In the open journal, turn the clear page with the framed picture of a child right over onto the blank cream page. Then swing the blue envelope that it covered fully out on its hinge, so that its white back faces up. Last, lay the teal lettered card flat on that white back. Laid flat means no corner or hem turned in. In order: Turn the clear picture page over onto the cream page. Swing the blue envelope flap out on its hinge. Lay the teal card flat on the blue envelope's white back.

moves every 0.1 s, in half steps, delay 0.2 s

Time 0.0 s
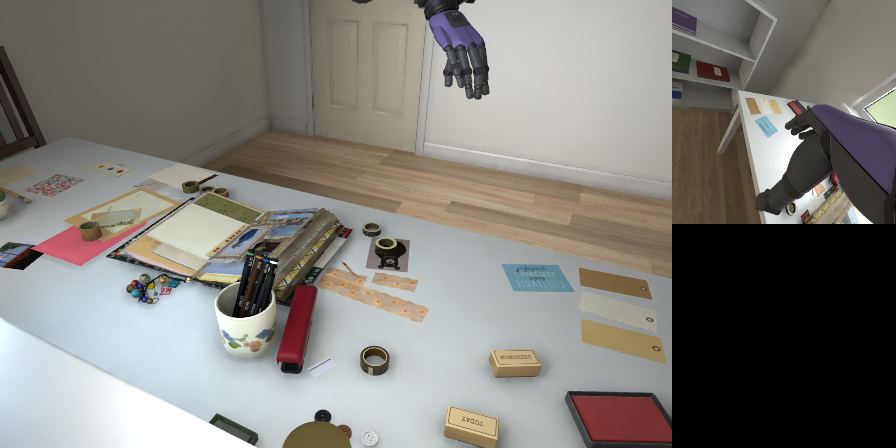C532 R561561478509599496534493406093t515490622i521603619m504605623r487605619l472601598e515524582

hold
B500505500
B500518500
B500535500
B500547500
B500550500
B500542500
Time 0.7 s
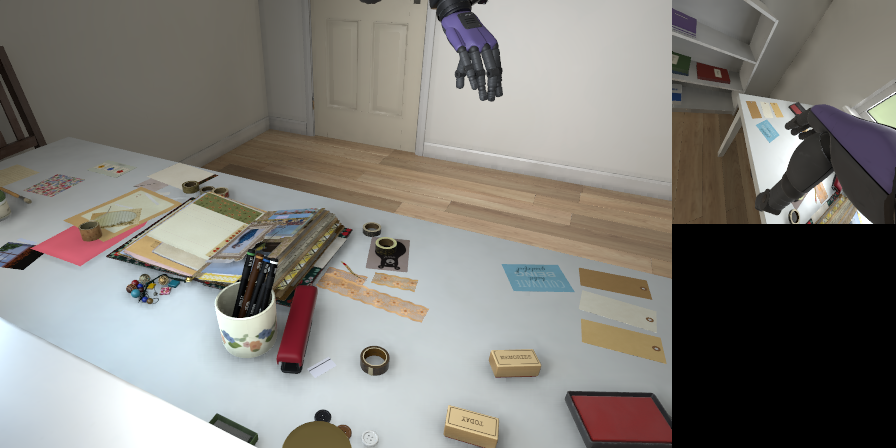C532 R568561474509599496534493406093t515490622i521603619m504605623r487605619l472601598e521524579

B500526500
hold
hold
hold
hold
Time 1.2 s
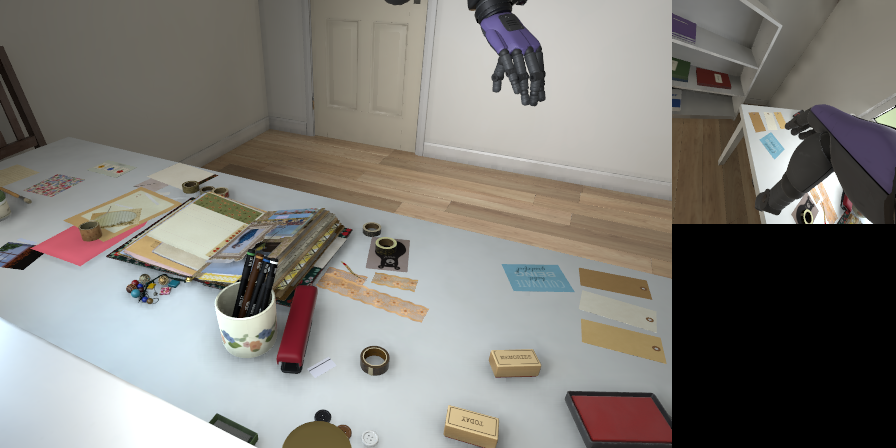C532 R582561467509599496534493406093t515490622i521603619m504605623r487605619l472601598e537524571

hold
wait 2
R500498500
Re500510498
Re501520496
Re501530494
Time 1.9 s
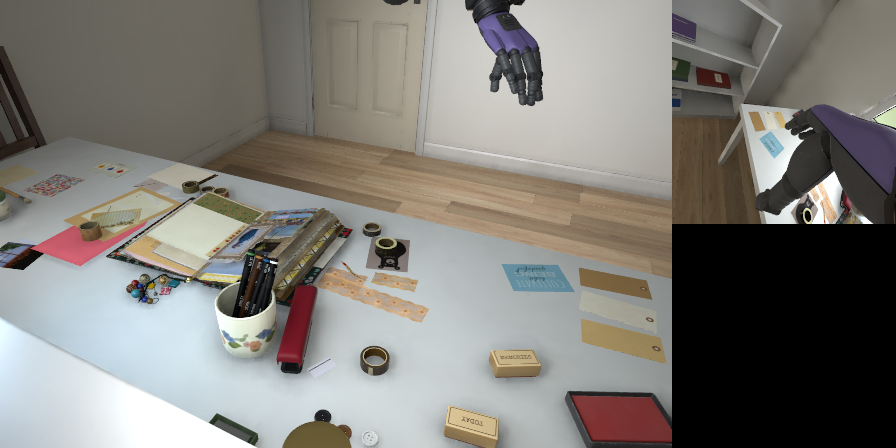C532 R581561467509599496534493406093t515490622i521603619m504605623r487605619l472601598e536524571

Re500532492
Re502536489
Re501538487
Re501540485
Re500538484
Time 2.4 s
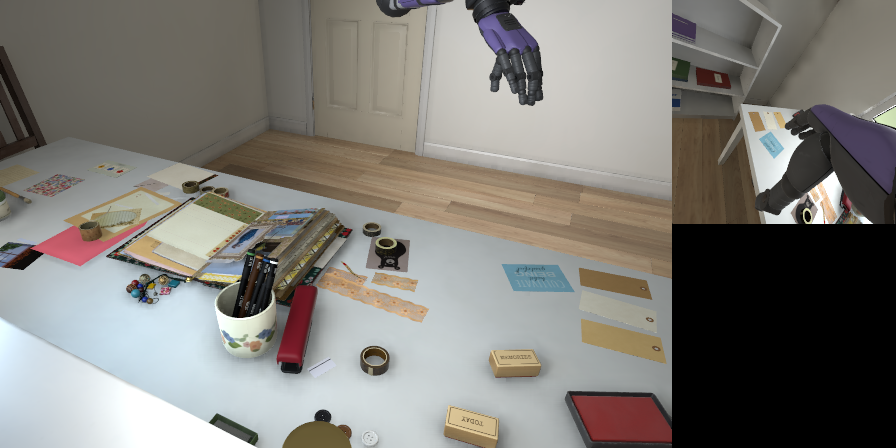C532 R581561467509599496534493406093t515490622i521603619m504605623r487605619l472601598e536530570

Re500536482
Re499530480
Re500524482
R502502500e499516486
Re500510490
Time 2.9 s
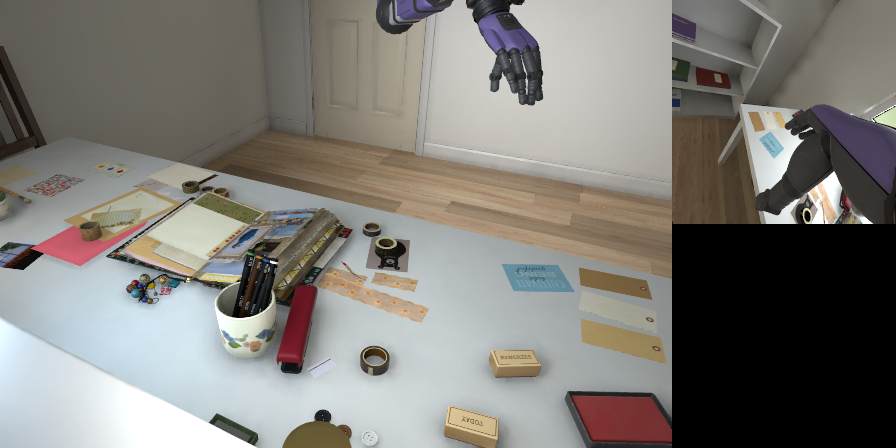C532 R581561467509599496534493406093t515490622i521603619m504605623r487605619l472601598e536540566

hold
hold
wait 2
Ri499500500m500491501r500497501
Ri497500500m500472498r500478503l501490505
Ri495500500m501447483r501450493l503466506
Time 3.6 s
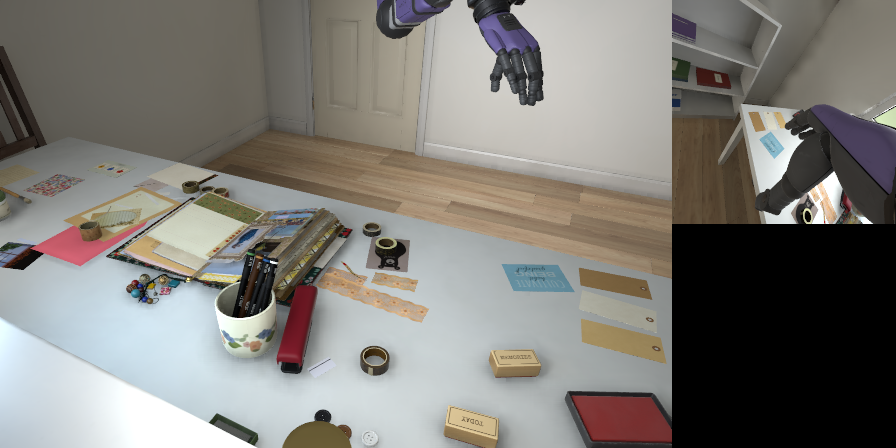C532 R581561467509599496534493406093t515490622i521603619m504605623r487605619l472601598e536542564

Rm502444468r503435467l507442491
Ri497500500m502462468r503452460l508446473
Rr502479469l506465468
Rm501495490r501494485
Rm500498496r501497493
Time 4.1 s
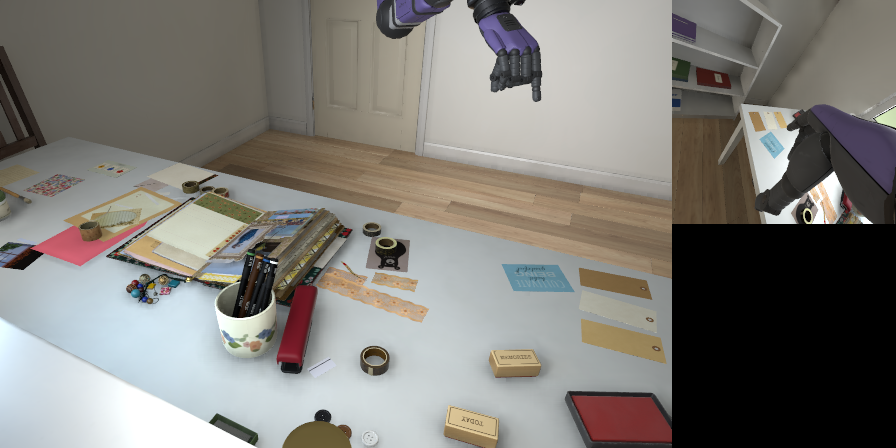C532 R581561467509599496534493406068t515490622i516603619m505541596r490538595l478546594e536542564

R500502500l501499496
R500508500l501500498e500508500
R500522500e500522498
R500536500r500500499e500536498
R500548500e500544502
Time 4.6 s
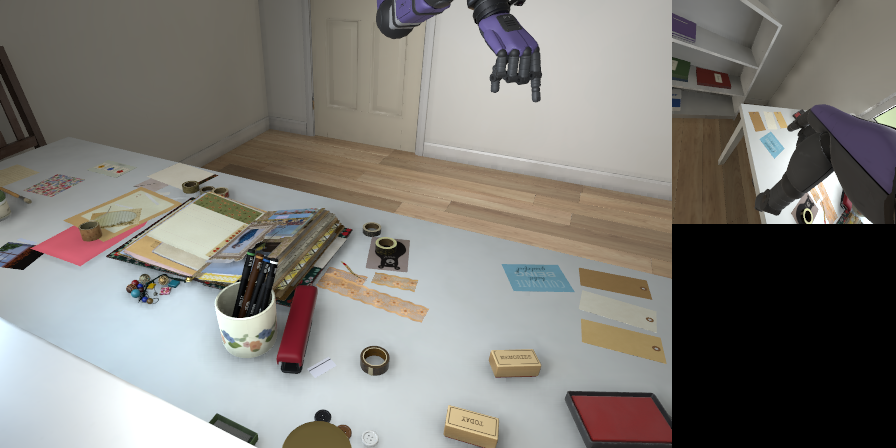C532 R581562467509599496534493406065t515490622i515603619m506536587r491531579l481532571e536543564

R500556502e500548508
R500556502e500548508
R500550500e501546504
R500544498e500544500
R500544500e500544500
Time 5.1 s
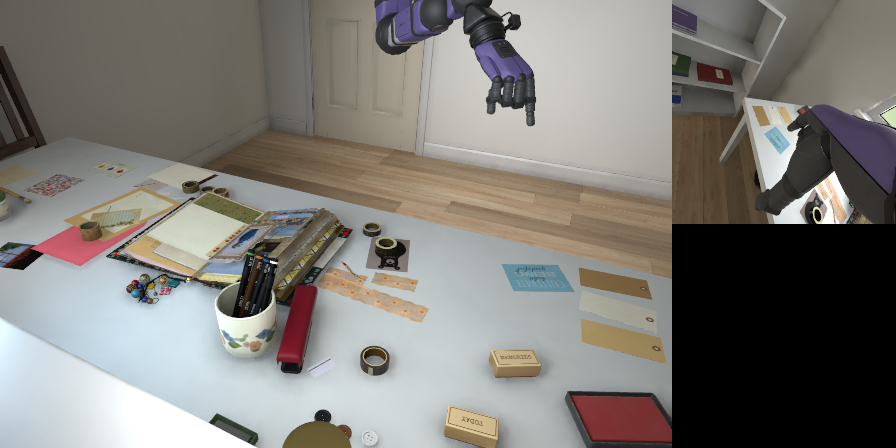C532 R581574468509600496534493406065t515490622i515603619m506536587r491532579l482532571e536553565

R500540500e500544498
R500544500e500544498
R500544500e500544498
R500546500e500546500
R500542500e500546498
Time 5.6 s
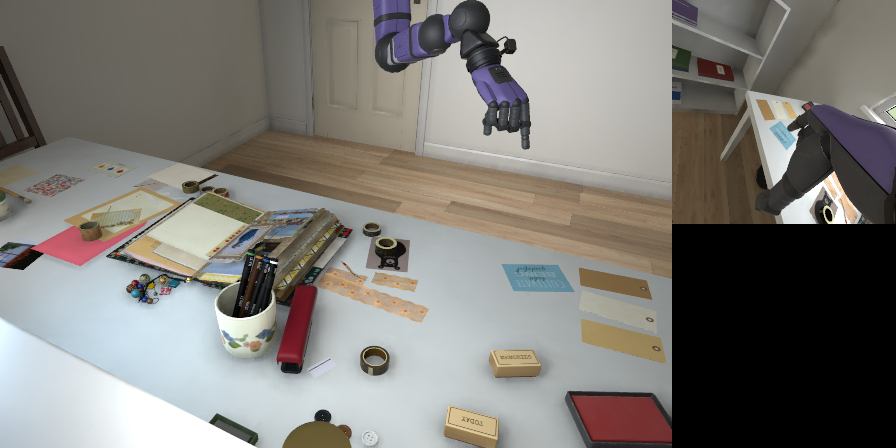C532 R581585467509599496534493406065t515490622i515603619m506536587r491532579l482532571e536564565

R500544500e500546498
R500544500e500546498
R500538500e500544492
R500524500e500532490
hold
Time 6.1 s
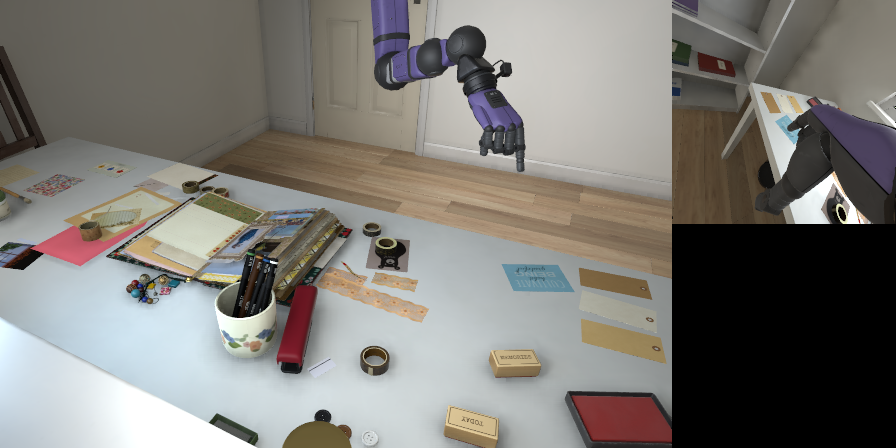C532 R581596467509599496534493406065t515490622i515603619m506536587r491532579l482532571e536576565

hold
hold
hold
hold
R486500493496508501500t500505500i500496501
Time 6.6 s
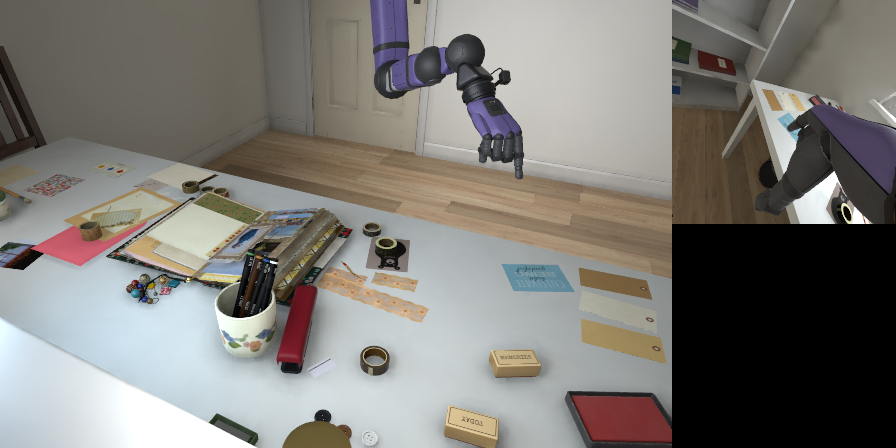C532 R581599467509600496534493406065t515490622i515603619m506536587r491532579l482532571e536580564

R470496484494514501500t500512500i500489503
R460498485492518502500t500512500
R454494480492520502500t500510499i500492502
R451496483491522504500t500510492i499492497
R444496478489526505500t500511486i500486484
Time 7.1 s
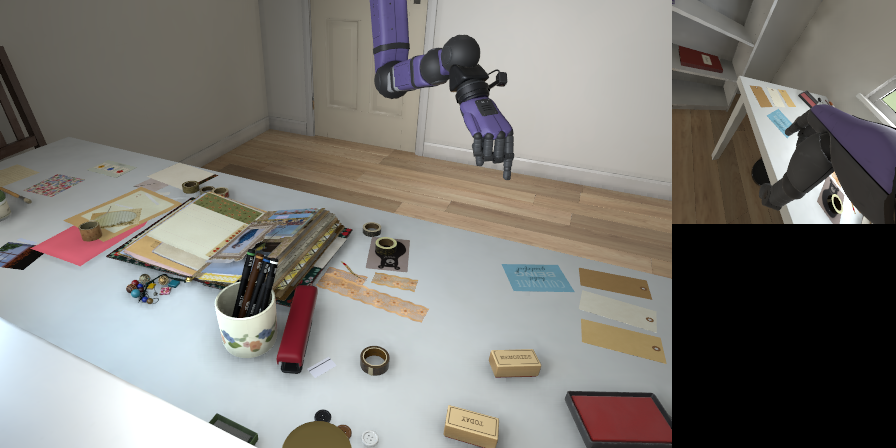C532 R576598464508599491525490404049t515501622i515593621m506536587r491532579l482532571e537581567

R436496474489528505500t501511487i501488484
R429496469487532505500t500504492i502492487
R424496466487536505500t501505496i501498495
R422496465485538506500t500505498i500496498m500500499r500500499l501500499
R422496463485538506500t500502499i500500499m501500500l501500500
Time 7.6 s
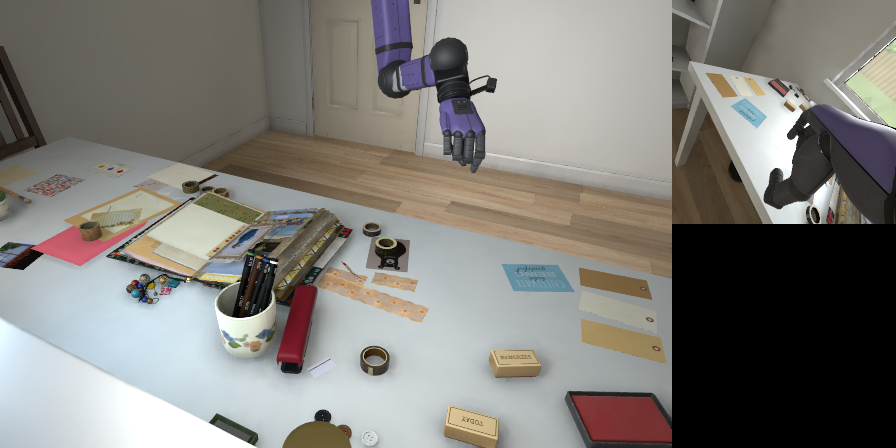C532 R560597458503598481502481402027t516515608i516578606m506536587r491532579l482532571e539581568

R420496463485538508500t500501499m500500501
R422498463485538506500m500500501
R424498462485538506500i500500501
R424496462488538503500
R423496460493536497500
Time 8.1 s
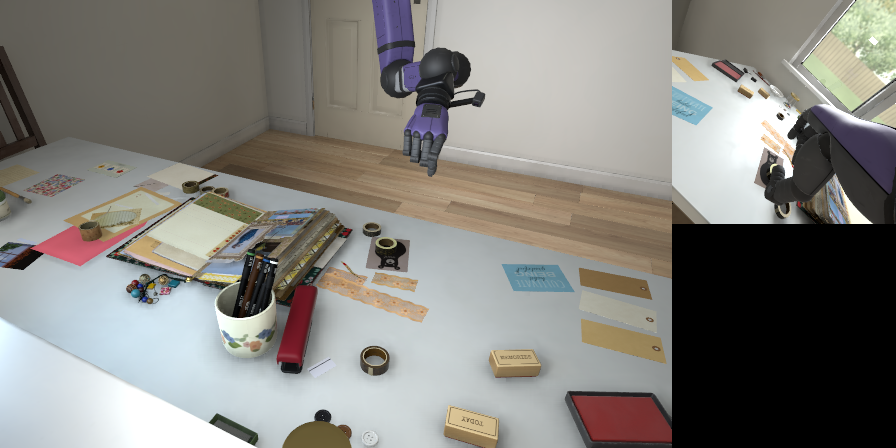C532 R541596448491595470472468409023t516519606i516577605m506536587r491532578l482532571e540579563

R421498459500534490500
R419500459503534485500
R419500459506534480500
R419500459506534480500
R419502459506534480500
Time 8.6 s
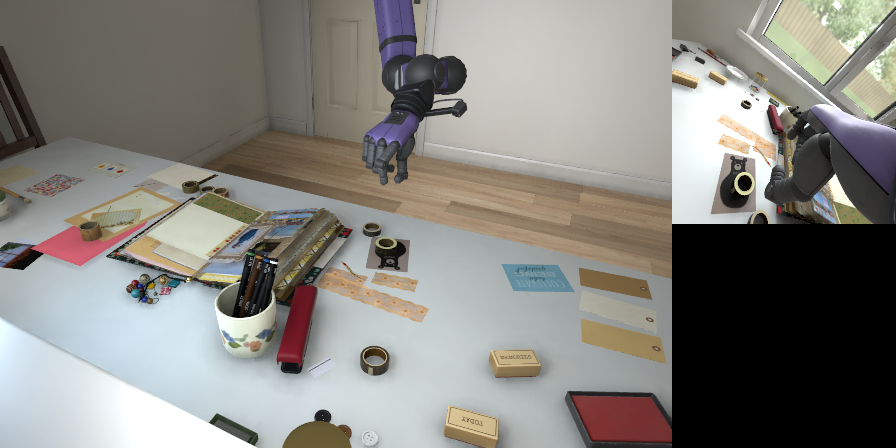C532 R521596438488595471444469423023t516519606i516577606m506536587r491532578l482532571e540575551

R421504461506534482500
R420506463506534482500
R417510462506534480500
R418514464506534480500
R420516463506534480500
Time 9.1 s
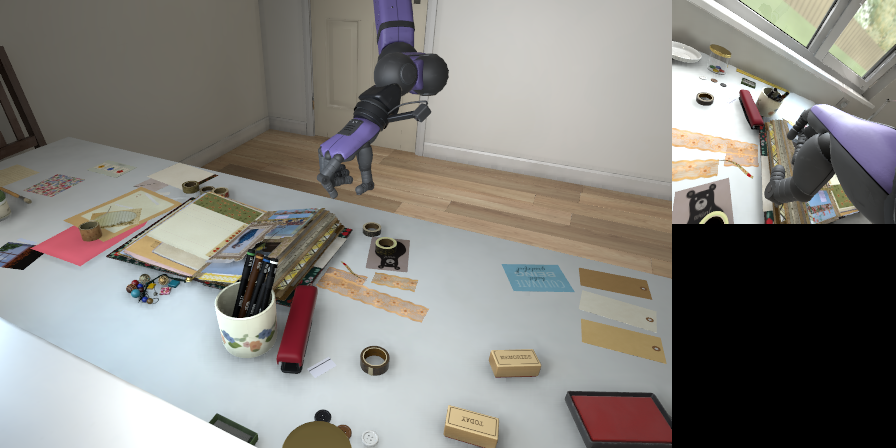C532 R501597429497598478420485442023t516519606i516577606m506536587r491532578l482532571e536563533

R422520467506530482500
R423528470505526487500
R430538479504518491500
R446542488
R464538496500502498500
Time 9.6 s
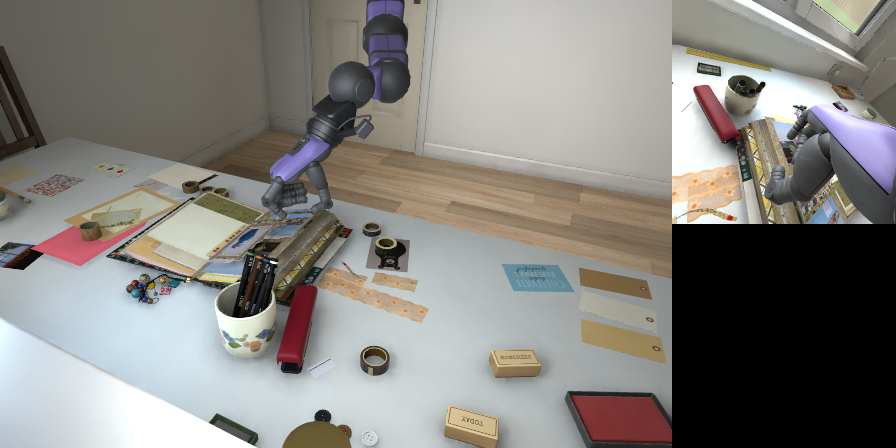C532 R481603420507598483406500465023t516519606i516577606m506536587r491532578l482532571e525546517

R484524500
hold
R500500500500500500500
hold
hold
R497512505
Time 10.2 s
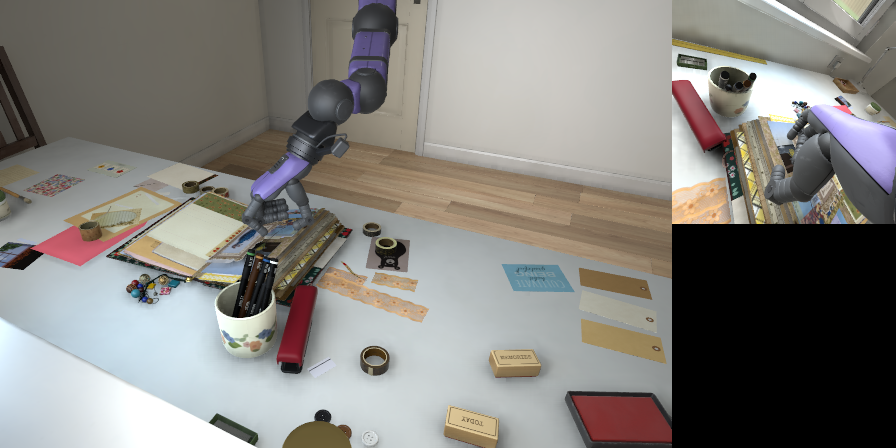C532 R475609419508598483406502467023t516519606i516577606m506536587r491532578l482532571e520541514

R492528510
R489538513
R488534509
R487528505
R489524505
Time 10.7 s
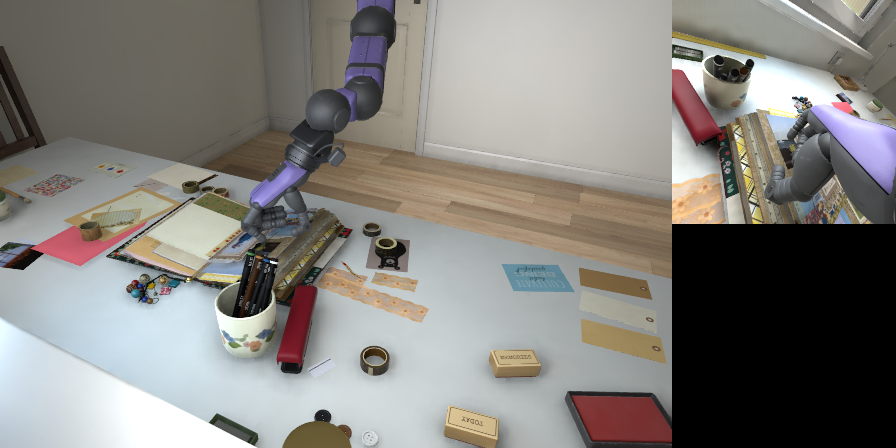C532 R473614421508598483406502467023t516519606i516577606m506536587r491532578l482532571e519542515

R493516504
R498506500
hold
hold
hold
R498504500
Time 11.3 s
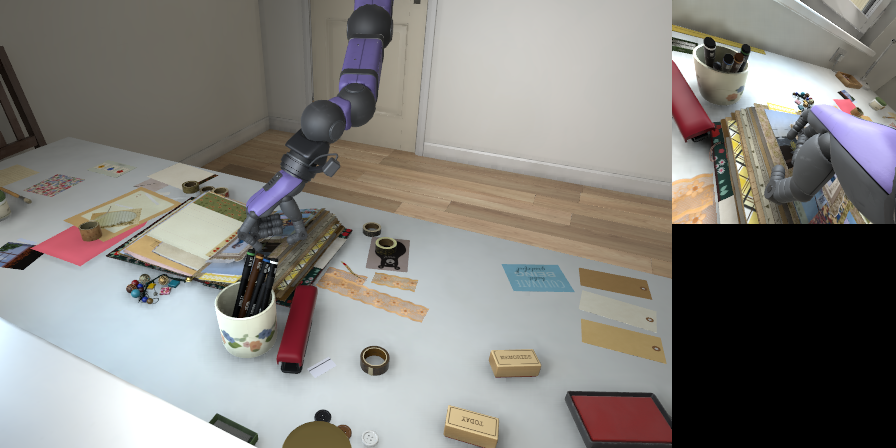C532 R471618422508598483406502467023t516519606i516577606m506536587r491532578l482532571e517541514

R496506501t500499500
R496508501
R497508503
R499508502
R500498500
Rt499500500
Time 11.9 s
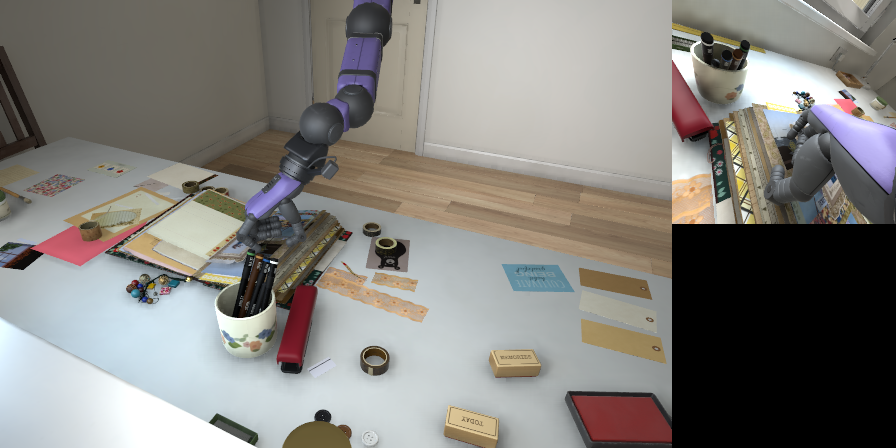C532 R471619422508598483406502467023t517519606i516577606m506536587r491532578l482532571e516540514

hold
hold
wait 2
R497500503
R493500506500498502500
R492502508
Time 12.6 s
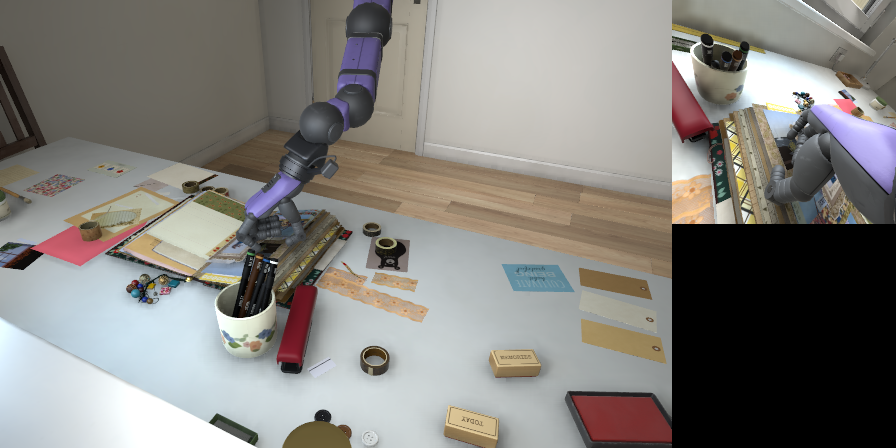C532 R471619422508598483406502467023t516519606i516577606m506536587r491532578l482532571e516540514

R492502508
R489490507499500504500
R487476507496500509500
R484464510495500515500
R480454513494500518500t497502499
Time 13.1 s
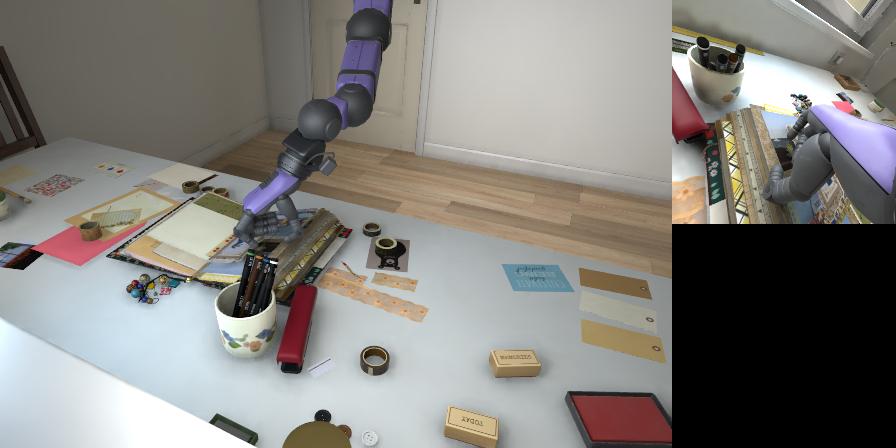C532 R469617423506598482406500466024t518518606i516577606m506536587r491532578l482532571e516543516

R476450514492500520500
R473452516493500522500
R468456520495500522500
R462458521495500522500t497502499
R458462524493500522500
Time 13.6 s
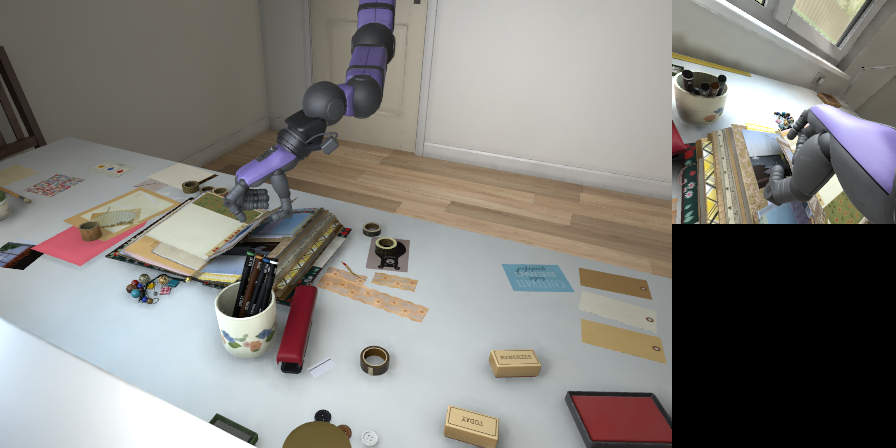C532 R464605425491597477407483466023t517518606i516577606m506536587r491532578l482532571e519551521

R454468525493500522500
R449478528494500520500
R449482526t500499500
R456486523500498498500t502499501
R459490520502498483500
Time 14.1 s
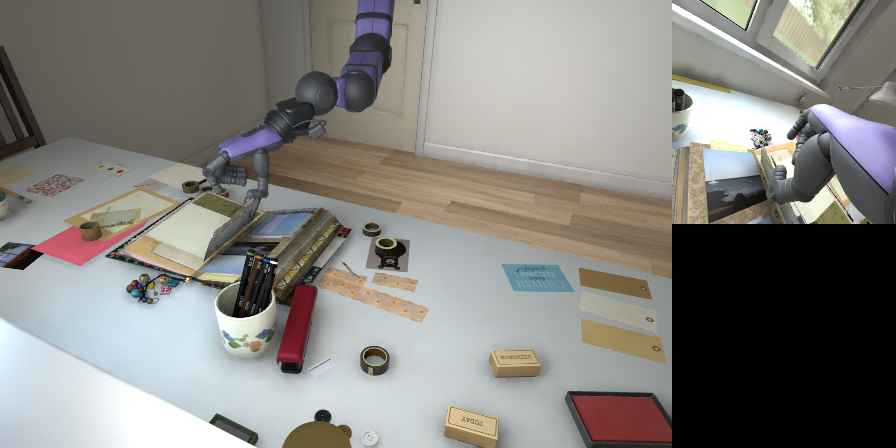C532 R453596431475593472412467467022t514520605i516577606m506536587r491532578l482532571e519558527

R465498518506498472500
R469500517506498466500
R471502517507498461500
R468504520507500461500
R462508523509500461500
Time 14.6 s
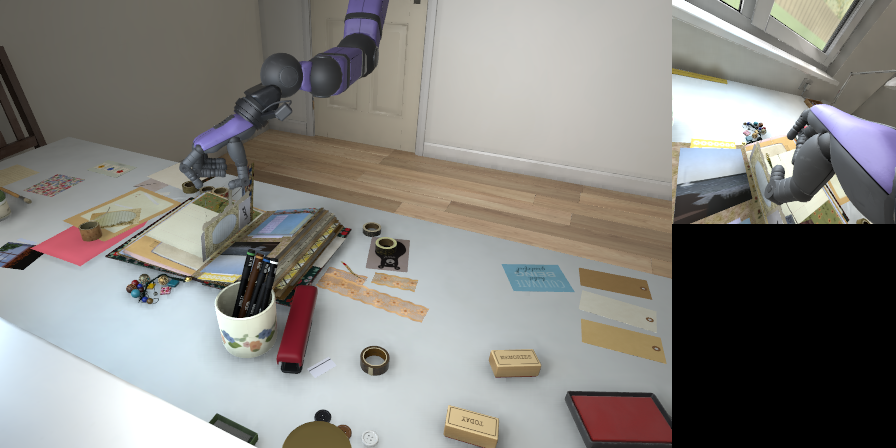C532 R445595436494597475408485465023t516519606i516577606m506536587r491532578l482532571e511558529

R455512529509500461500
R448518534510500463500
R447526539507500468500
R453540537501502479500
R458552532493502487500
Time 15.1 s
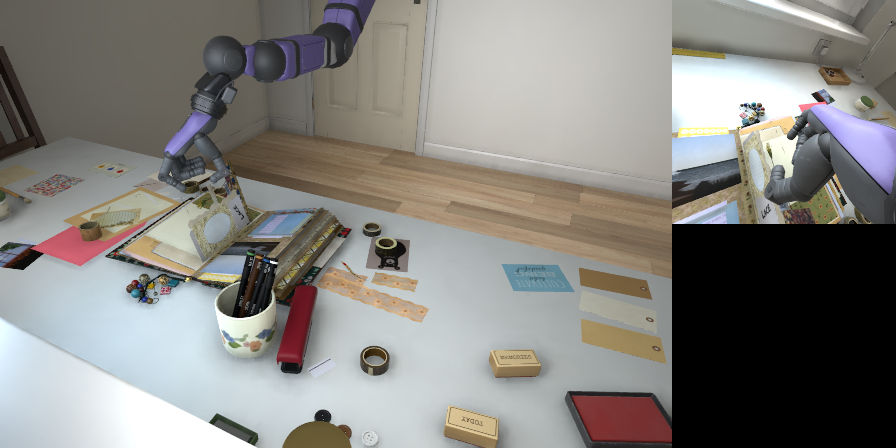C532 R435599443526595483408519465023t516519606i516577606m506536587r491532578l482532571e496552530

R469560526488502493500
R472560523487504495500
R480556519487504497500
R485550516489502498500
R487538513
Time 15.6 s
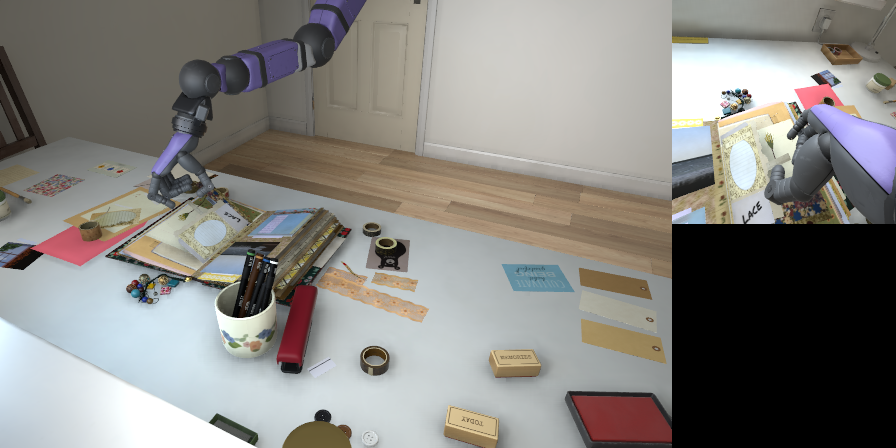C532 R426611450534591477409525466023t516519606i516577606m506536587r491532578l482532571e486554538

R484524510498500499500i500499499
R478506509
R472496511i500499499
R479494509
hold
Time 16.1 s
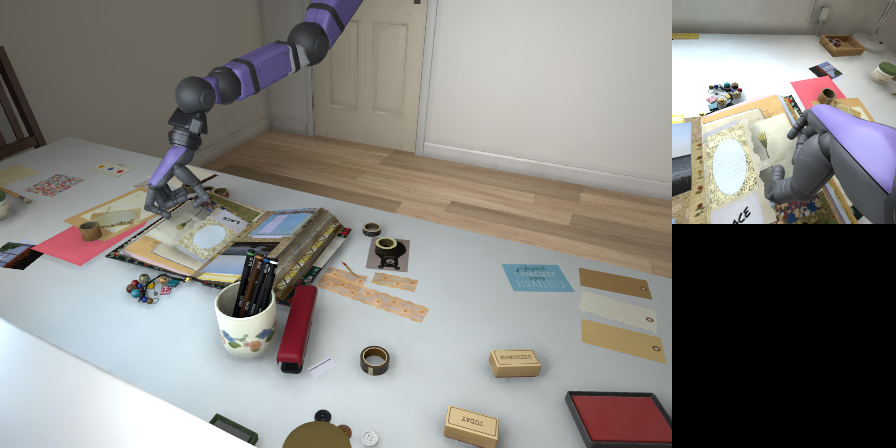C532 R421618453535590473409525466023t516519606i516577605m506536587r491532578l482532571e482553541

hold
hold
R510486500497490513500t499495502i499504504
R521472503493480524500t499493504i499506506
R537472508492474528500i499505505
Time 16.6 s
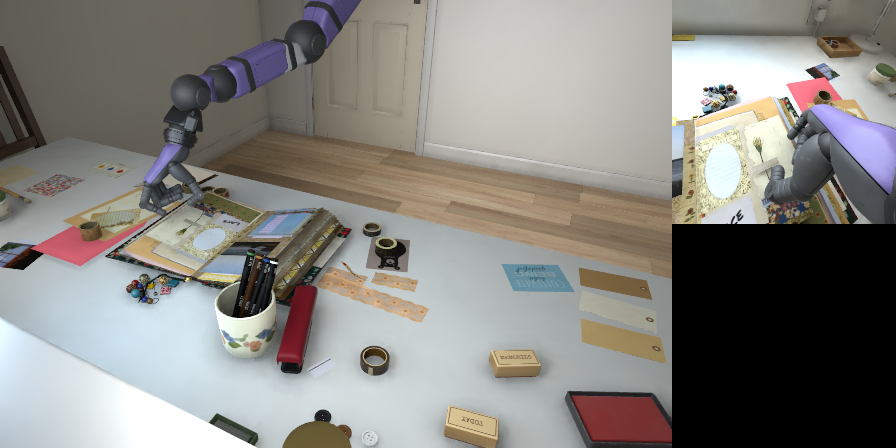C532 R420617454535590473409525466023t516519606i516577605m506536587r491532578l482532571e481552541

R539476507495472530500
R543482507495472530500
R545486510493474530500
R546492512492474528500
R545494510492472528500
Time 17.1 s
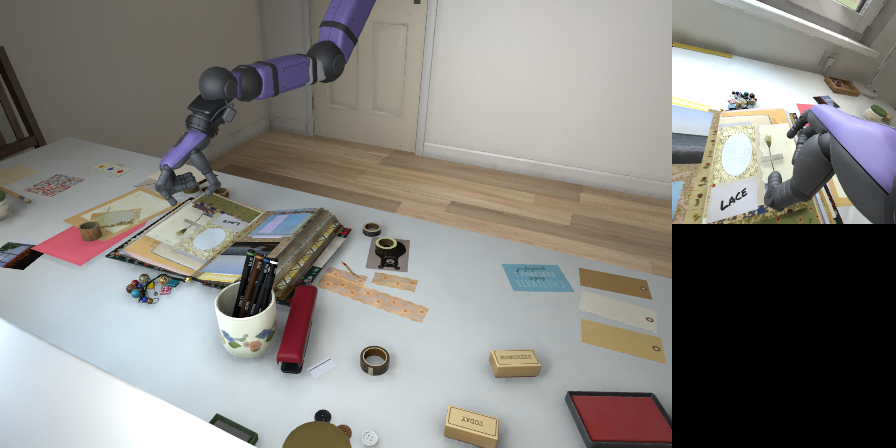C532 R428611455517595474417500445032t515512610i515583611m506536587r491532578l482532571e492565550

R543496510492472528500
R545498510492474528500
R547500510492474528500
R547500508493474530500
R545504508495474530500
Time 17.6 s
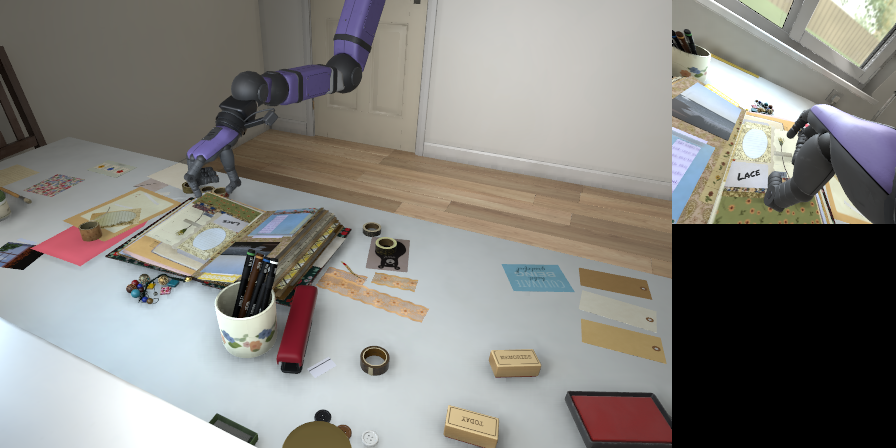C532 R439609458499595470435476428032t515512610i515583611m506536587r491532578l482532571e503575560

R547506508494472528500
R544508504495470524500
R542512505498468519500
R541514499501464514500
R538514495506462507500
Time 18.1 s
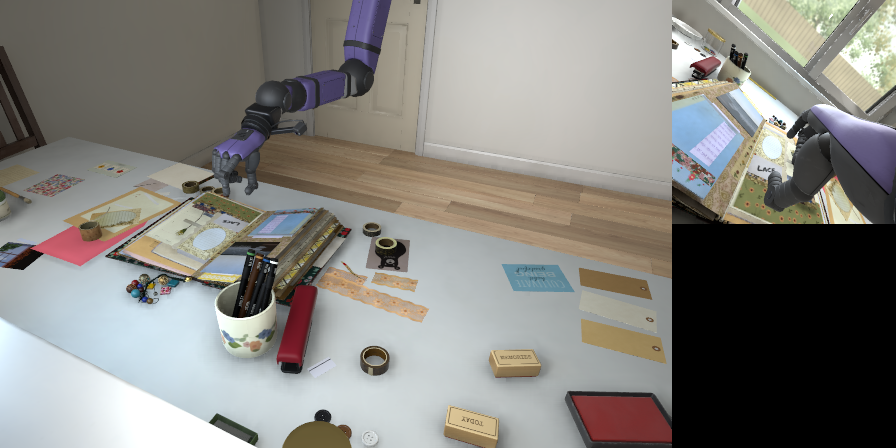C532 R450610459485592463462460417032t515512610i515583611m506536587r491532578l482532571e511580570

R534518488507460504500
R529522483509460504500
R526526480509460504500
R519526475509462502500
R510528471507468503500
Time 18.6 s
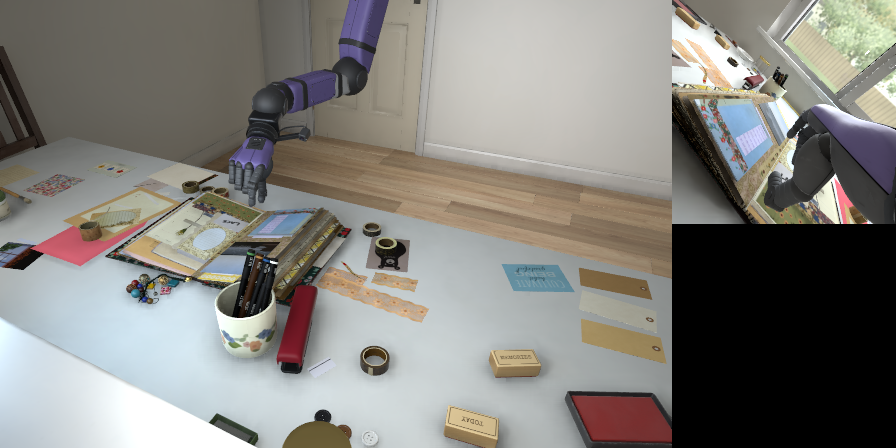C532 R459615457491593464494463407032t515512610i515583611m506536587r491532578l482532571e507579568

R504526472505474503500
R502518483
R498506492502494500500
R500502500
hold
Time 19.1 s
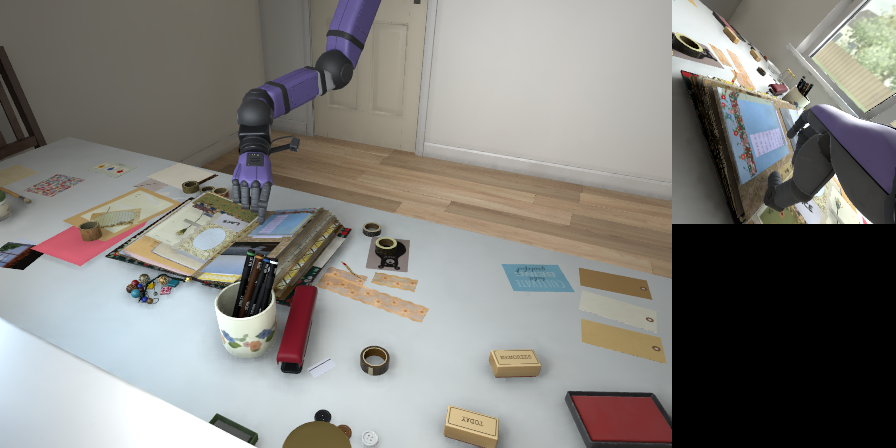C532 R461621451496594466515467407032t515512610i515583611m506536587r491532578l482532571e497572559

hold
hold
R500502498
R501504498
R501504498
R501504498
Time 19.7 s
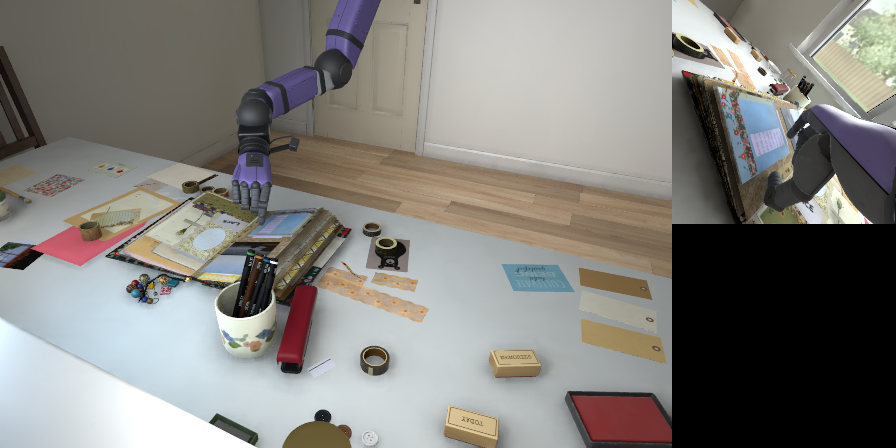C532 R461621451497594467516468407032t515512610i515583611m506536587r491532578l482532571e497572558

R499506496
R500500500
hold
hold
hold
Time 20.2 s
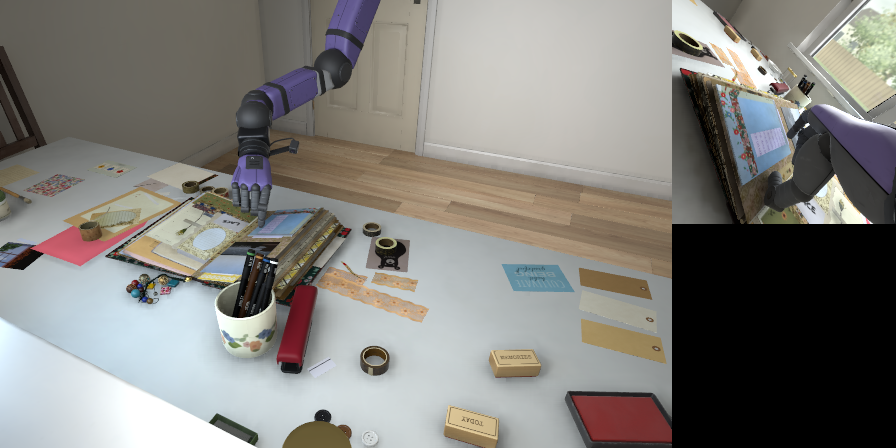C532 R461622451497594467515468407032t515512610i515583611m506536587r491532578l482532571e497572558

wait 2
R502500500
R506500501
R512498499
R514498499
R513498495
